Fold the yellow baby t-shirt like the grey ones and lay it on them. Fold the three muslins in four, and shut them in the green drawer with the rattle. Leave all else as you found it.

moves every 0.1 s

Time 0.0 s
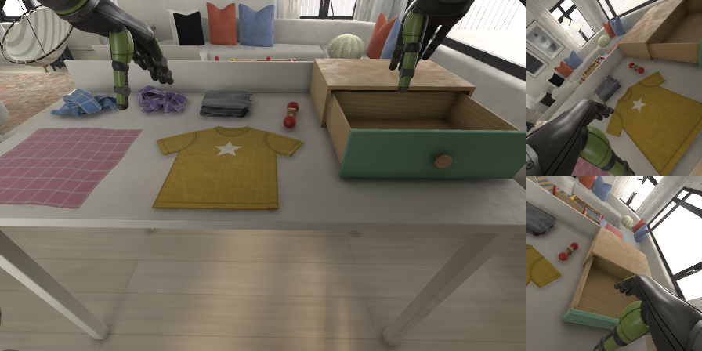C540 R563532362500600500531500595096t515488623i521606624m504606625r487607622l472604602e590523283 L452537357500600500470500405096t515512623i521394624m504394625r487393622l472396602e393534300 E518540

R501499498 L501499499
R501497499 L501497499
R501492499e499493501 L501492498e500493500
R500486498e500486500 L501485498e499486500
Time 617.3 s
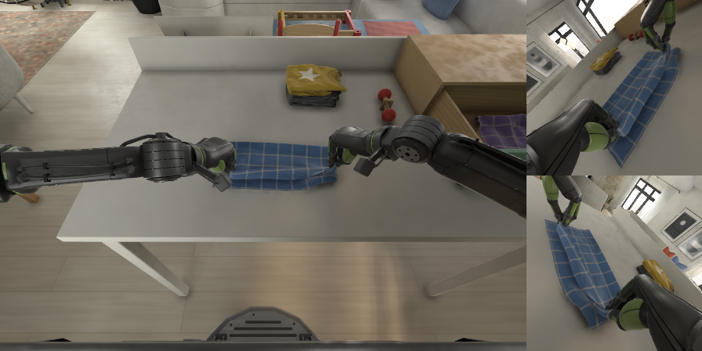C554 R548620349493599509442489581000t513543624i522548625m504550627r487547622l472549609e622573276 L479621344506599512453514413000t514447621i523445627m503451626r488453622l472451609e392561293 E500554

R500500489502502502500 L500502493501499499500
R500501489503502502500 L500501493501499499500
R500501489 L499501494502498499500
R500500491502501501500 L499501496
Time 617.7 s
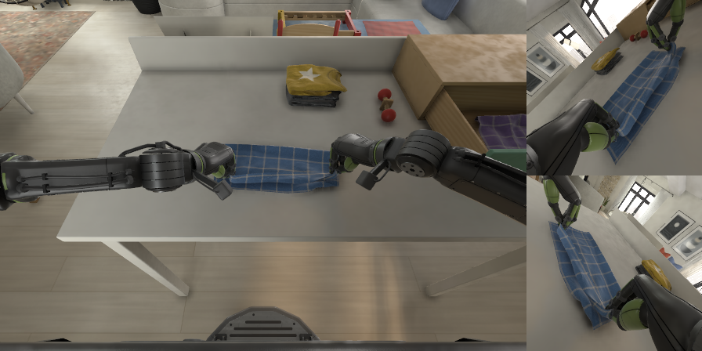C554 R548621345492599513444485582000t513543624i522548625m504550627r487547622l472549609e624573271 L479622342507599515456517412000t514447622i523445627m503451626r488453622l472451609e392564292 E500554

R500499493 L499502496
R500499496501501501500
hold
hold
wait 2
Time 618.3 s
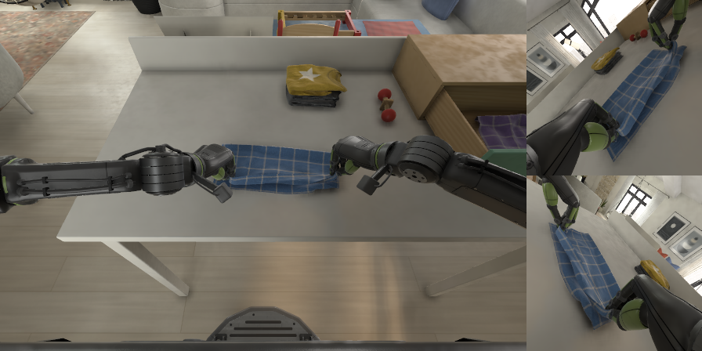C554 R548621344490599514445483582000t513543624i522548625m504550627r487547622l472549609e625573269 L479623341507599515456517412000t514447622i523445627m503451626r488453622l472451609e391564291 E500554

Rt508541474r500501500 Lt507467477i496527486
Rt506528485i498487493m501494494r499507501l498507501 L500499499t505481488i497516493m501505496r499493501l499494501
Rt503500497i500508500m500513500r499517501l498516502 Lt502510500i498496498m500487499r499483501l498484502
Rt502477501i501522501m500523499r500525500l499524500 Lt501533504i500481500m500476500r499475500l500478501
Rt504471502i501524501m500521500r501517500l501518499 Lt502535504i499481499m501476500r501482500l502479499
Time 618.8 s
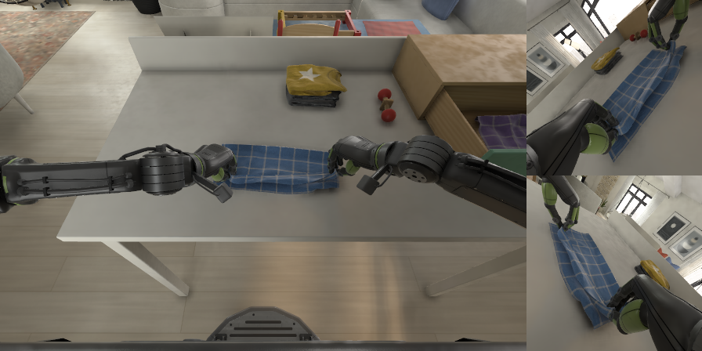C554 R548621344490599514445483582005t513540622i521557625m504563626r486563623l470564611e625573269 L479623341507599515456517412000t515454621i522438626m502440625r487437623l470436611e392564292 E500554

Rt502475502i500521500m500514499r501510499 Lt501534503i498484499m502481500r501491499
Rt501491500i500509499m500505499r501506499l502507499 Lt500512500i499494499m501493499r500495499l501494499
Rt500499500i500502500 Lt499502500m501499500r500496499
Ri500499500r500503500 Li500501500m500501500l500499500
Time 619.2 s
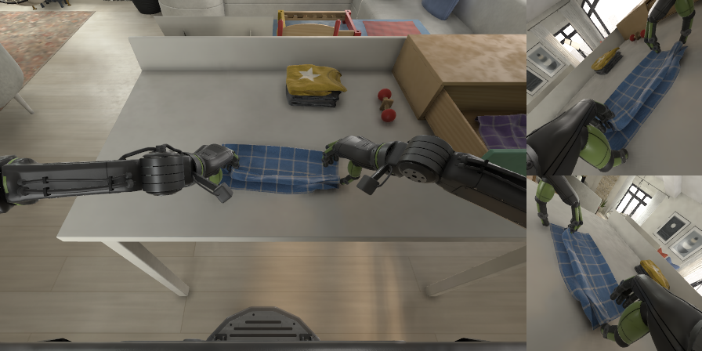C554 R548621344490599514446483582044t515517624i521576625m504576625r488575621l473577609e625573269 L479623341507599515456517412045t515484624i521424625m504424625r487425622l472423609e392564292 E500554

hold
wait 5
R500499497 L500499497
R500500494 L499499495
R500500491 L498499493
